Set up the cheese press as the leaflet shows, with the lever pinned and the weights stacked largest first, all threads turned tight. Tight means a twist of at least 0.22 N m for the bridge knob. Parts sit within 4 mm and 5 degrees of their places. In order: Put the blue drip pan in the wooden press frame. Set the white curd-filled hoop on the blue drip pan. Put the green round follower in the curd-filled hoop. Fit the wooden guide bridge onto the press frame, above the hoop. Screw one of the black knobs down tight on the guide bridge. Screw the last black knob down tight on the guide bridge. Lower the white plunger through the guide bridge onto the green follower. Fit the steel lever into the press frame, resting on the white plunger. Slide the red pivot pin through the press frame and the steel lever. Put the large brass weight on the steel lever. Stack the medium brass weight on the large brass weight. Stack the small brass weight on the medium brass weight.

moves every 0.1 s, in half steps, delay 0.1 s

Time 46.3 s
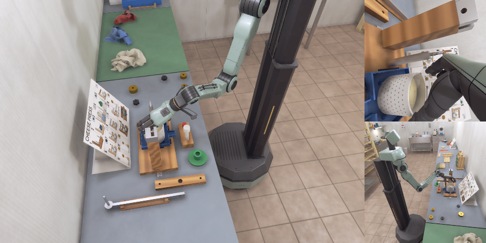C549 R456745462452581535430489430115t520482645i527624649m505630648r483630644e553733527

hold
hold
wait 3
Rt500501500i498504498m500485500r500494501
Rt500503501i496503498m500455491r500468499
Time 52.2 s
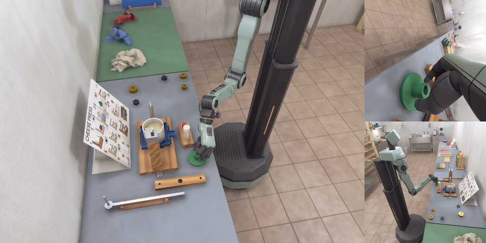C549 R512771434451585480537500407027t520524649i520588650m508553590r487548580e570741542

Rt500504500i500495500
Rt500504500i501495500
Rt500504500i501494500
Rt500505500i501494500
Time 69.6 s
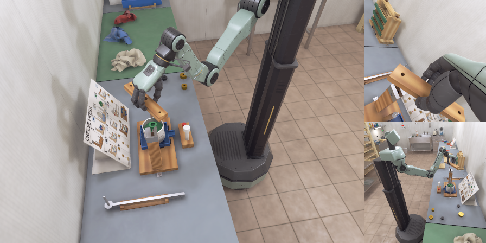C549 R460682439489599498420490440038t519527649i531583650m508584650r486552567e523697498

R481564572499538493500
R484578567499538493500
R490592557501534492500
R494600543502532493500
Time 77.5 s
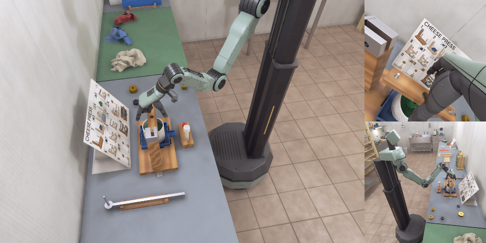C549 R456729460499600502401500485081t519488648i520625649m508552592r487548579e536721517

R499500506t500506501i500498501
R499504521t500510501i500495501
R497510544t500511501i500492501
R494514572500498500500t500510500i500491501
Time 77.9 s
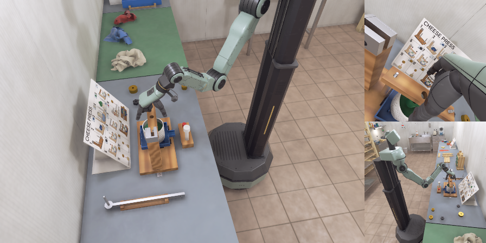C549 R455730465499600502401500485069t520497649i520618650m508552590r487548579e537723520

R490516590t500510500i500491500
R484516598500496497500t500511500i500490500
R478516597500494497500t500511500i500490500
R471518595500492497500t500511500i500490500
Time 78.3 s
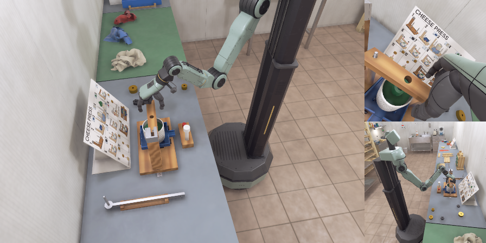C549 R453733483500600501402500482051t520509649i520607650m508552590r487548579e538729532

R463520591500492497500t500509500i500490500
R456522589499492498500t500507500i500490500
R454526586500494500500t500501500i500496500
R450532581500494500500t500502500i500495500
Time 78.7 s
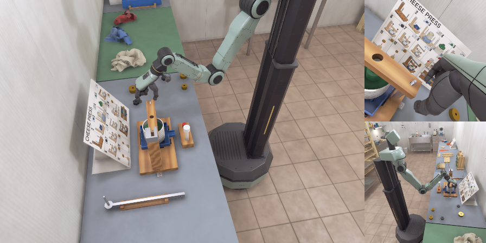C549 R444737503501600501403502476034t520520649i520594650m508552590r487548579e535730542

R448538576498494501500t500502499i500496499m500500499
R447544574500496503500t500499500i500499500
R447550571500498503500t500501500i499500500
R449554567500498503500t500507499i500493499m500500499r500500499
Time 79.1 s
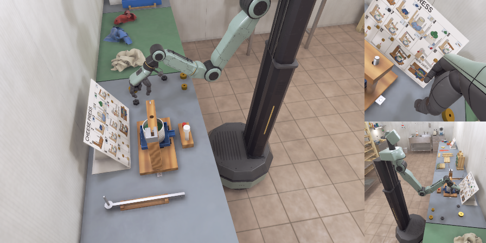C549 R433746520501600500404501472032t520520649i520591650m508552589r487548579e533730550

R452560562t500501500i500499500
R457568555t500499500m500500501r500500501
R464568545r500500501
R477556526
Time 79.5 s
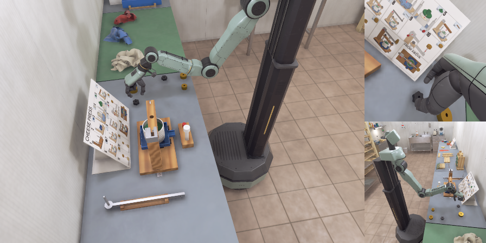C549 R422760533501600500404501472030t520522648i520590650m508552589r487548579e531729555

R490540510
R500520500
R502506499
hold
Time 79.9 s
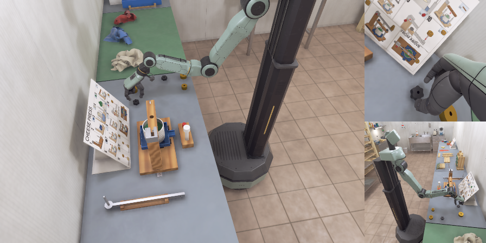C549 R420768535500600500404500472030t520522648i520590650m508552590r487548580e531730556

hold
R500512497
R499524496
R499532498
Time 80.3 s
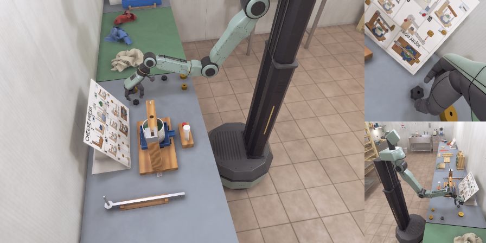C549 R420770535500600500404500472030t520522648i520590650m508552590r487548580e532730556

R499530498
R500524500
R500516500
R500510500
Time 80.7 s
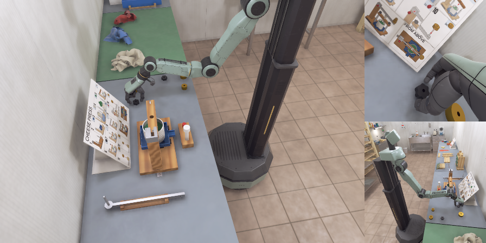C549 R420775535500600500404500472030t520522648i520590650m508552590r487548580e532730556

hold
hold
hold
Rt500504500i500496500
Rt500505500i500495500
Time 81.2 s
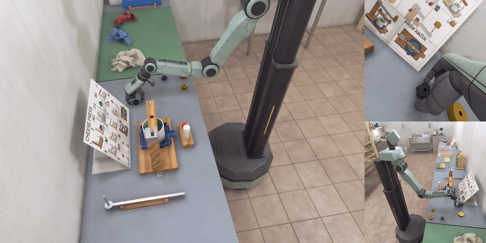C549 R420776535500600500404500472029t520522649i520590650m508552590r487548580e532730556

Rt500505500i500495500
Rt500504500i500495500
Rt500503500i500495500
Rt500503500i501495500
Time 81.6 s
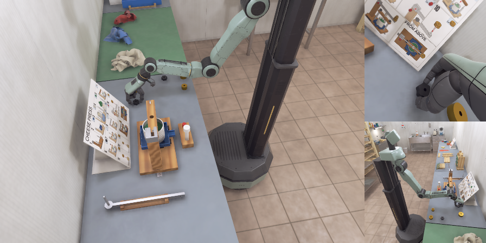C549 R420776535500600500404500472020t520528649i520583650m508552590r487548580e532730556

Rt500504500i501495500
Ri501494500
Rt500504499i500494499m500500499
Rt501515496i502485495m500500497r500500497
Rt502525493i503477492m500500496r500500496
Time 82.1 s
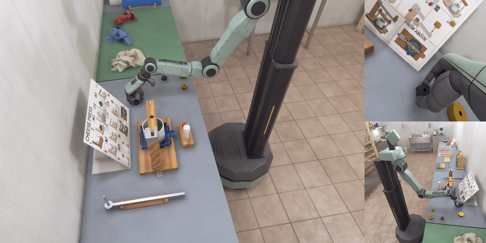C549 R420776535500600500404500472017t520530649i521579650m508552588r487548579e532730556

Rt502526492i504476491m500500496
R501492502t502527492i504475491m500500496r500500496
R501478502m500500496
R500468500i504475492m500500496r500500497
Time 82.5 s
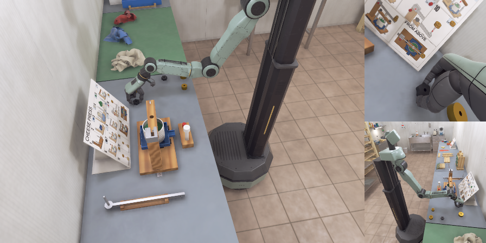C549 R420775535500600500404500472016t519531648i520578650m508552584r487548574e532730556

R499464498t503527492m500500496r500501497
R499472498
R500486500t503526492m500500497r500501497
hold
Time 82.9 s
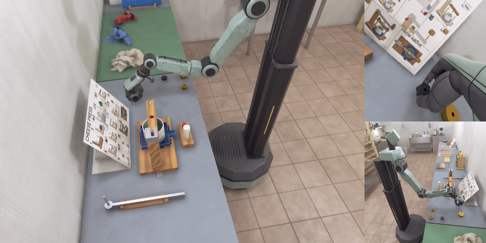C549 R420769535500600500404500472015t519531648i520579650m508552579r487549570e531730556

Rm500501498r500501498
hold
R502492496m500501498r500502499
R506476488497496500500
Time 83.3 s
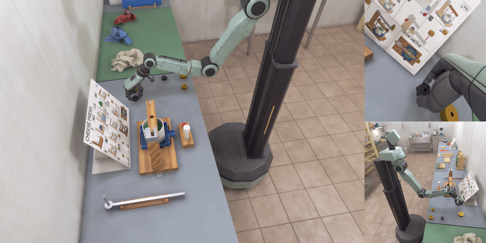C549 R420768535500600500404500472016t519531648i520579650m508553577r487550568e531730555

R510454474497492500500
R516434459496492501500
R520422448494492499500
R522422441496490498500
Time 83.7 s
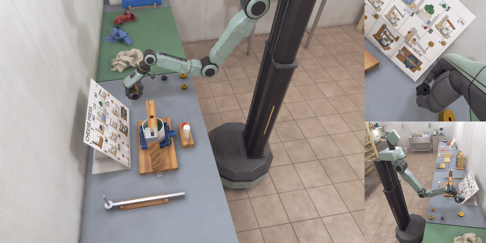C549 R423757528499600497406499467016t519531648i520579650m508554575r487552568e530729553

R523424436496490498500
R522428431496490498500
R521432427497490500500
R524436421497492500500
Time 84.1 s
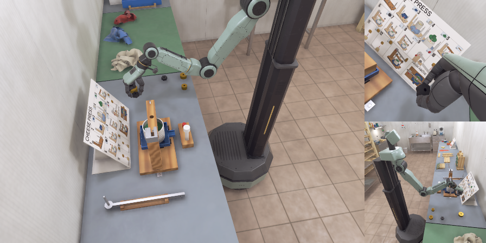C549 R428741513500600495408498460016t519531648i520579650m508554575r487552568e526726548

R527442419499492498500
R527450416500492500500
R529456412500494500500
R532460410500496500500
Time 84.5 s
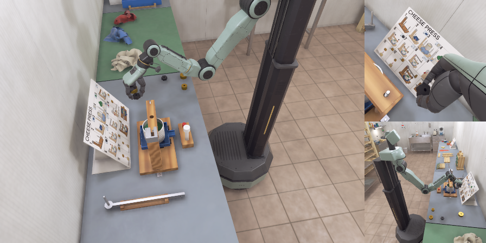C549 R434728495500600494411497455016t519531648i520579650m508554575r487552568e524722538

R532468410503496500500
R533476407
R536480404503498500500
R540486406503498500500
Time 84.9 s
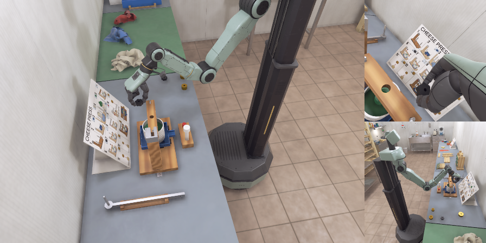C549 R441722475500600496412498453016t519531648i520579650m508554575r487552568e524719527

R543492406504498499500
R544496408504500499500
R545500410503500500500
R549504414
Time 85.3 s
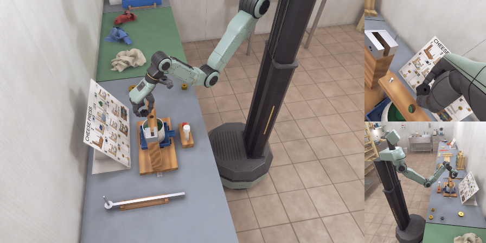C549 R451720454500600500412500453016t519531648i520579650m508554575r487552568e528715515

R544510431
R530514455
R515514477
R503508495
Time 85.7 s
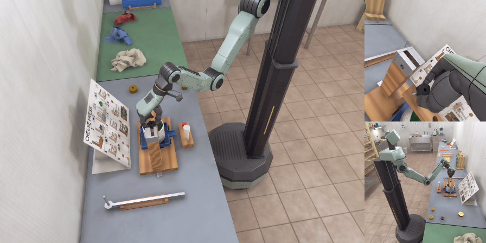C549 R459723441500600500412500452016t519531648i520579650m508554575r487552568e533715510

hold
hold
hold
R502502499
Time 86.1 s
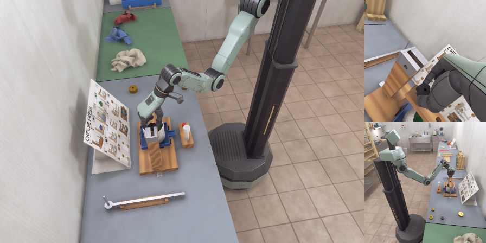C549 R459724441500600500412500452016t519531648i520579650m508554575r487552568e533715510

R500506500
R500510500
R500512500
R500512500
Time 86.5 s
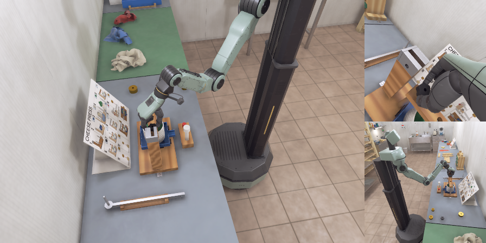C549 R459726440500600500412500452016t519531648i520579650m508554575r487552568e533716510

R500510500
R500510500
R500510500t504526493
R500510500
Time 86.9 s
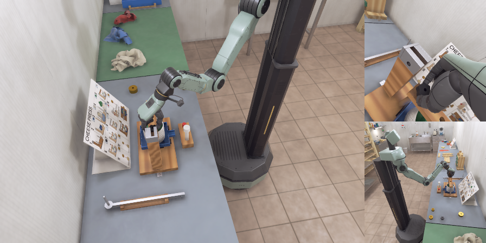C549 R459728440500600500412500452016t519531648i520579650m508554575r487552568e534717511

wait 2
Rt501506499i501494499m500500501r500500501
Rt500497500i500503500m500500502r500499502
Rt499496500i501504500m500500503r500499503
Rt494497500i507502500m500500503r500499503
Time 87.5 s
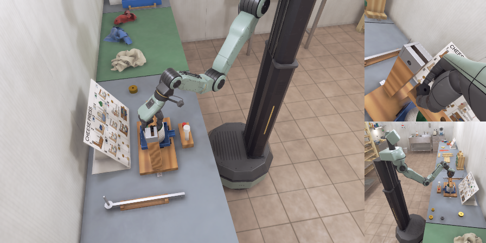C549 R459728440500600500412500452020t519528649i520582650m508554577r487551570e534717511

Rt486502500i514498500m500500503
Rt482507500i517493500r500500502
Rt485510500i514491500m500500502
Rt494510499i505491499r500500502
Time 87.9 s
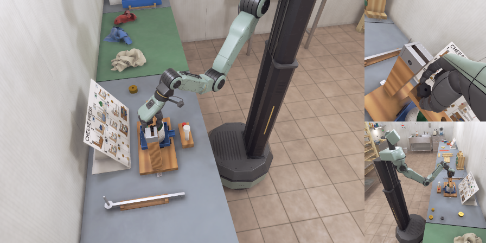C549 R459729440500600500412500452014t500532649i540576650m508554580r487551573e534717511

Rt503511499i497491498m500500502
R500500500t508511499i494490498
Rt509508500i495494499
Rt509507500r500500501
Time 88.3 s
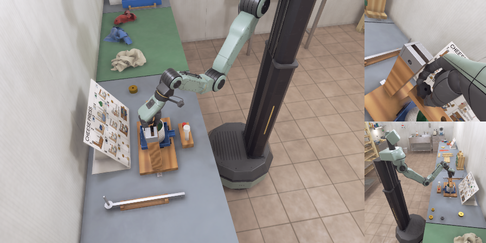C549 R459729441500600500412500452005t500538648i539570650m508554582r487550574e534717512

R499500498501500502500t510506500i494495498
Rt511506499i493496497
Rt512506499i492496498m500500501
R500500500t513507498i492495497
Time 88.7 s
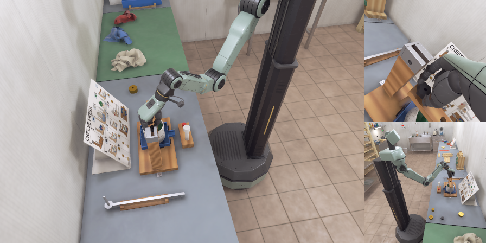C549 R459729440499600500412499452012t506533649i533575650m508554583r487551575e534717511

Rt513507498i492494498
Rt512509498i492493498
Rt510510498i494492498
Rt505501499i496500499
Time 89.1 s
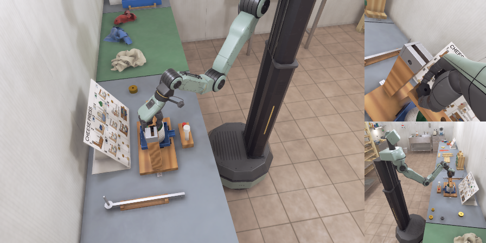C549 R459729440499600500412499452017t517530649i521579650m508554583r487551575e534717511

Rt502498499i499503499
Rt501496499i500504499
Rt497498500i504502500
Rt489501500i511499500
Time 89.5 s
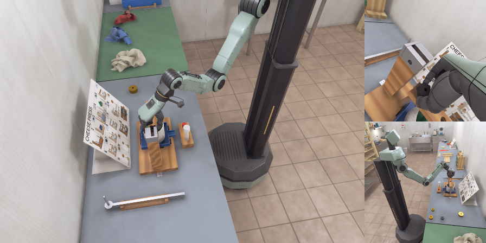C549 R459729441499600500412499452022t519527648i522583650m508554583r487551575e534717511

Rt483506500i516494500
Rt483510500i516491500
Rt491510500i509491500
Rt500510500i501491500
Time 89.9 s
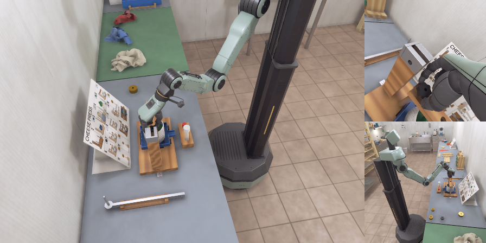C549 R459729440499600500412500452013t500533649i540576650m508554583r487551575e534717511

Rt507511499i495490498
Rt508511499i493491498
Rt509507500i495494498
Rt510506500i495495498
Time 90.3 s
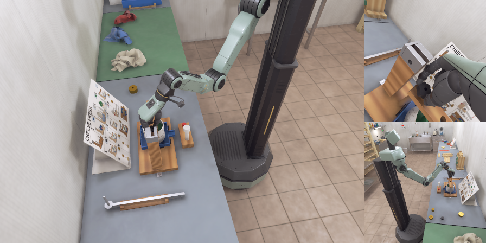C549 R459729441499600500412499452006t500537648i538571650m508554583r487551575e534717511

Rt511506500i494496498
Rt512506499i493496498
Rt512506498i491495497
Rt512507498i491495497
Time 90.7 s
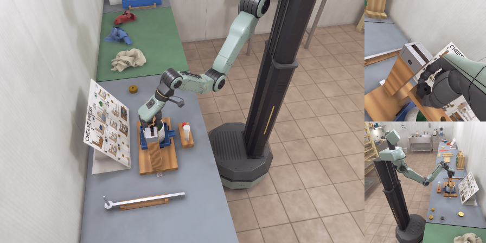C549 R459729441499600500412499452012t507533649i533575651m508554583r487551575e534717511

Rt512508498i492494498
Rt511509498i494492498
Rt509510498
Rt503499499i497501499
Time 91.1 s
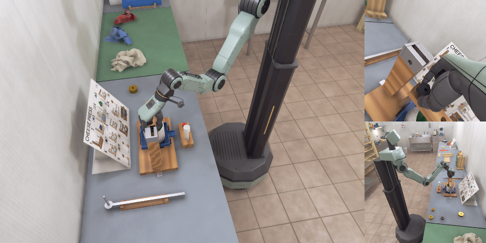C549 R459729441499600500412499452017t518530649i521580650m508554583r487551575e534717511

Rt501496499i499504499
Rt499497500i501504500
Rt493499500i508501500
Rt485504500i515496500
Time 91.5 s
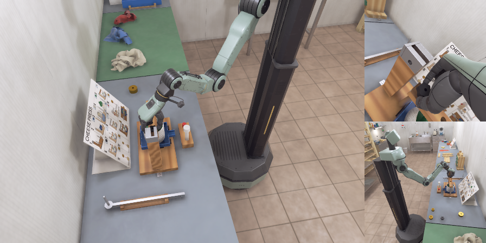C549 R459729440499600500412499452022t518527649i522583650m508554583r487551575e534717511

Rt482509500i517491500
Rt487510500i512491500
Rt496510499i503491499
Rt504511499i496491498
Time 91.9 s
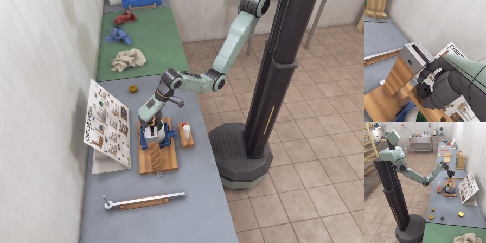C549 R459729440499600500412500452010t499534649i541574650m508554583r487551575e534717511

Rt508511499i494491498
Rt509507500
Rt509507500i495494499
Rt510506500i494495498
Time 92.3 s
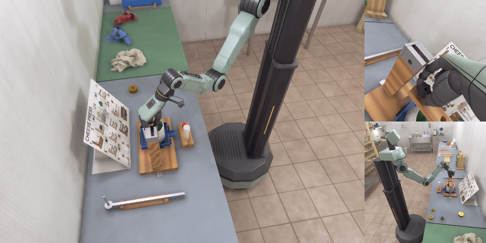C549 R459729441499600500412499452007t501536649i538571650m508554583r487551575e534717511

Rt511506499i493496498
Rt512506498i492496497
Rt513507498i492495497
Rt513508498i492494498
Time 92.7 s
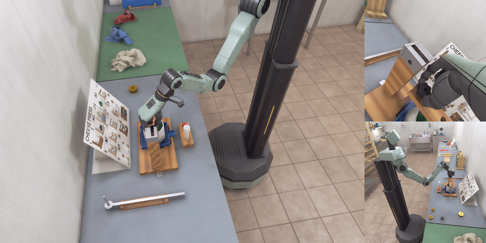C549 R459729440499600500412499452014t508532649i531576650m508554583r487551575e534717511

Rt512509498i493493498
Rt510510498i495492498
Rt504500500i496500500
Rt502497500i499503500
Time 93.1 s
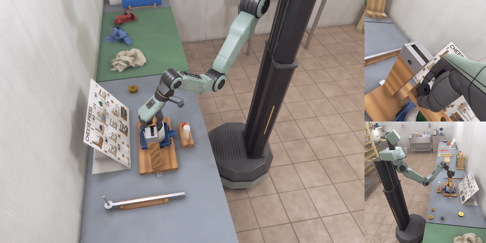C549 R459729441499600500412499452017t518530649i521579650m508554583r487551575e534717511

Rt501497499i500504499
Rt496498499i505502499
Rt488502500i512498500
Rt482507500i517493500
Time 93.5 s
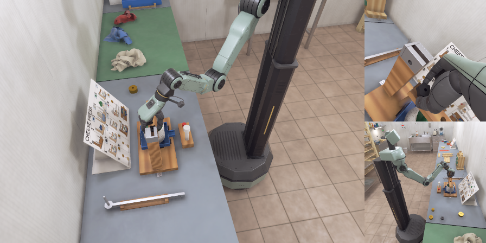C549 R459729440499600500412499452022t517527648i524583650m508554583r487551575e534717511

Rt484510500i515491500
Rt492510500i507491500
Rt501510499i499491499
Rt507511499i494490498
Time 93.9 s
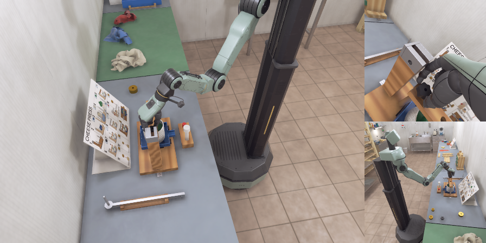C549 R459729441499600500412500452009t498535649i541573650m508554583r487551575e534717511

Rt509509500
R499500498t509507500i495494498
Rt510507500i494495498
Rt511507499i493496498
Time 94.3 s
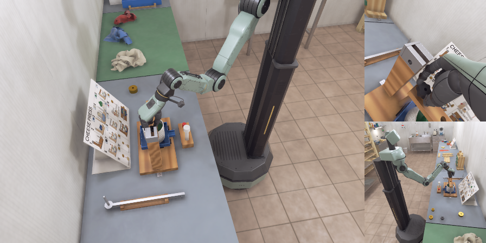C549 R459729441499600500412499452007t501536649i538571650m508554583r487551575e534717511

Rt512506499i492496498
Rt513507498i492495497
Rt513508498i492494498
Rt512509498i492493498
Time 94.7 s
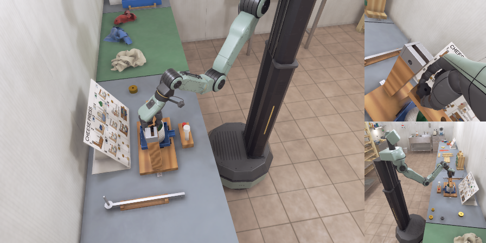C549 R459729440499600500412499452015t510531649i529577650m508554583r487551575e534717511

Rt511510498i494492498
Rt505501499i495500499
Rt502499499i498502499
Rt501497499i500504499
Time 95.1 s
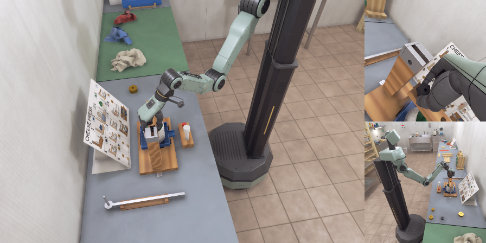C549 R459729440499600500412499452019t519529649i520580650m508554583r487551575e534717511

Rt498498500i503503500
Rt491500500i509500500
Rt484505500i516495500
Rt483509500i517491500
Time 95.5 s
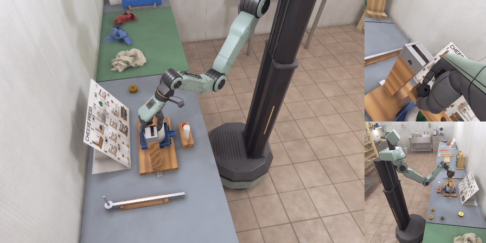C549 R459729440499600500412499452020t509529649i531582650m508554583r487551575e534717511

Rt489510500i510491500
Rt498510499i502491499
Rt505511499i495491498
Rt508512499i494491498
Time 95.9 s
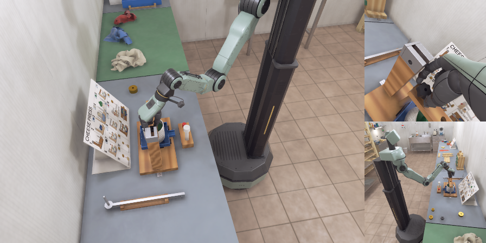C549 R459729441499600500412500452007t499536649i540571650m508554583r487551575e534717511

Rt509508500i495494499
Rt510507500i495494499
Rt511507500i494495498
Rt512507499i493496498
